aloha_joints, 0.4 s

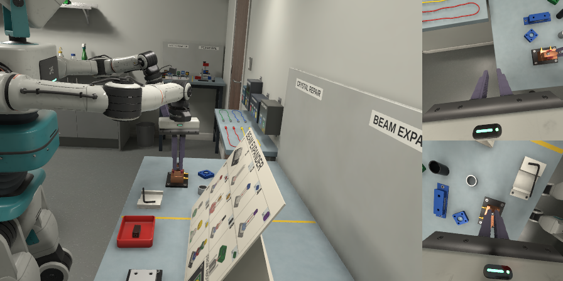R joints 87 9 -92 69 -92 87 151, 526 -21 68, 0 0 -100, -100 2 0, 9. L joints 81 56 -72 109 -105 87 43, 521 251 151, 34 -5 -94, -15 -99 0, 24. Torso joints 392. Base. Camera 390 -1026 497, 23 92 -31, 97 -22 6
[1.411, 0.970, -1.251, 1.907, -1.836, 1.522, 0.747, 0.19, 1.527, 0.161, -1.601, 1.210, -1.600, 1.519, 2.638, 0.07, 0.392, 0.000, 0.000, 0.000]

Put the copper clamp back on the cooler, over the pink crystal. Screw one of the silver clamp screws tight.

[1.411, 0.970, -1.251, 1.907, -1.836, 1.521, 0.747, 0.19, 1.527, 0.161, -1.601, 1.209, -1.599, 1.519, 2.641, 0.18, 0.392, 0.000, 0.000, 0.000]
